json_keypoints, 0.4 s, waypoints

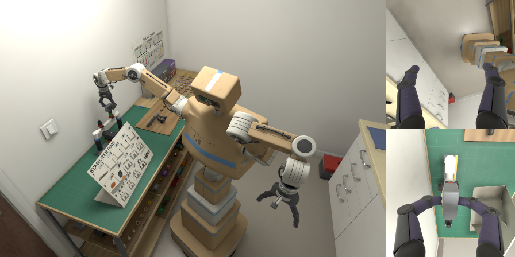R 237 -740 265, 0 0 -100, -38 93 0, 19, tips 0 -19 129, 0 17 129. L 223 453 385, 0 0 -100, 0 -100 0, 126, tips 0 75 146, 0 -74 147. Base. Camera 766 531 1164, -56 -52 -65, -69 72 1
{"right": {"points": [237.0, -740.1, 384.5, 243.9, -758.4, 264.5, 229.2, -722.2, 264.5], "thumb": [0.0, -19.1, 128.8], "index": [0.0, 16.6, 129.3]}, "left": {"points": [223.7, 452.8, 504.8, 223.3, 379.8, 384.7, 223.4, 525.9, 384.8], "thumb": [0.0, 74.5, 146.0], "index": [0.0, -74.1, 146.5]}, "base": [0.0, 0.0, 0.000]}

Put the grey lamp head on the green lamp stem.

{"right": {"points": [235.5, -740.6, 387.4, 240.3, -751.5, 267.3, 230.7, -728.9, 267.4], "thumb": [0.0, -8.2, 124.3], "index": [0.0, -0.4, 120.6]}, "left": {"points": [223.3, 452.9, 504.9, 223.2, 379.8, 385.0, 223.2, 525.9, 384.9]}, "base": [0.2, -0.2, 0.000]}
